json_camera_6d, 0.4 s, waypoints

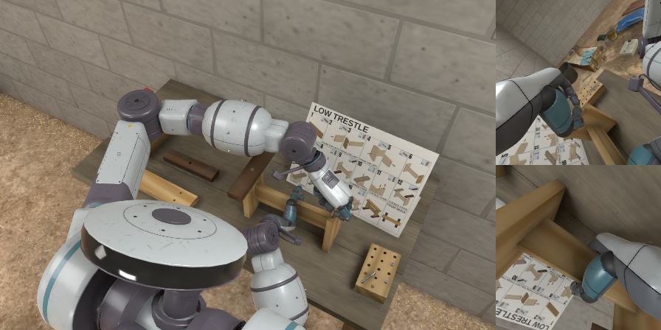R 162 96 1374, 43 -80 42, 11 51 85, 24, tips 22 29 150, 30 81 151, 6 66 151. L 246 133 1212, 22 57 80, -71 -47 53, 0, tips 24 -46 133, 28 -69 135, 9 -56 79. Base. Camera 1222, -4 -64 -77
{"right": {"position": [0.162, 0.096, 1.374], "rotation": [0.895, 0.319, -0.312, 0.115, 0.512, 0.851], "gripper": 0.024, "thumb": [0.022, 0.029, 0.150], "index": [0.030, 0.081, 0.151], "middle": [0.006, 0.066, 0.151]}, "left": {"position": [0.246, 0.133, 1.212], "rotation": [-0.673, 0.677, -0.298, -0.708, -0.471, 0.527], "gripper": 0.000, "thumb": [0.024, -0.046, 0.133], "index": [0.028, -0.069, 0.135], "middle": [0.009, -0.056, 0.079]}, "base": [0.000, 0.000, 0.000]}

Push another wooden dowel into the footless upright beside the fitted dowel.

{"right": {"position": [0.162, 0.096, 1.375], "rotation": [0.895, 0.313, -0.319, 0.121, 0.517, 0.847], "gripper": 0.009, "thumb": [0.025, 0.073, 0.135], "index": [0.030, 0.067, 0.148], "middle": [0.006, 0.058, 0.148]}, "left": {"position": [0.248, 0.136, 1.215], "rotation": [-0.673, 0.675, -0.302, -0.708, -0.469, 0.529], "gripper": 0.000, "thumb": [0.025, -0.050, 0.131], "index": [0.028, -0.066, 0.133], "middle": [0.009, -0.056, 0.079]}, "base": [0.000, 0.000, 0.000]}
